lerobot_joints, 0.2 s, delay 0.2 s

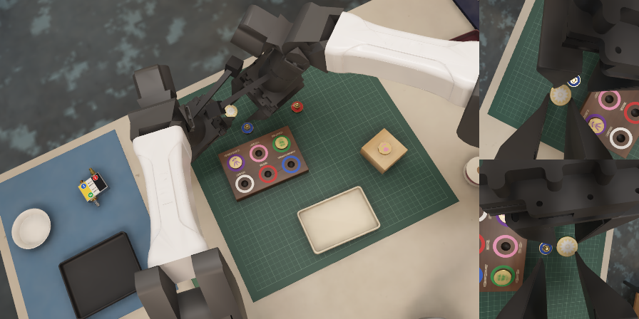R joints 31 45 54 59 85 111, 514 33 96, 28 26 -93, 94 14 32, 38. L joints 17 37 70 56 73 113, 525 61 94, 19 -37 -91, -98 -8 -17, 24. Camera 175 161 853, 32 -9 -94, -55 -83 -11
{"right_j1.pos": 30.7, "right_j2.pos": 44.5, "right_j3.pos": 54.2, "right_j4.pos": 59.4, "right_j5.pos": 85.2, "right_j6.pos": 111.0, "right_grip.pos": 51, "left_j1.pos": 17.5, "left_j2.pos": 36.6, "left_j3.pos": 69.9, "left_j4.pos": 55.5, "left_j5.pos": 73.0, "left_j6.pos": 113.1, "left_grip.pos": 32}

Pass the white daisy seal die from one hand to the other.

{"right_j1.pos": 29.7, "right_j2.pos": 44.5, "right_j3.pos": 54.2, "right_j4.pos": 59.6, "right_j5.pos": 82.2, "right_j6.pos": 111.2, "right_grip.pos": 51, "left_j1.pos": 17.4, "left_j2.pos": 36.7, "left_j3.pos": 69.9, "left_j4.pos": 55.5, "left_j5.pos": 71.1, "left_j6.pos": 113.0, "left_grip.pos": 30}
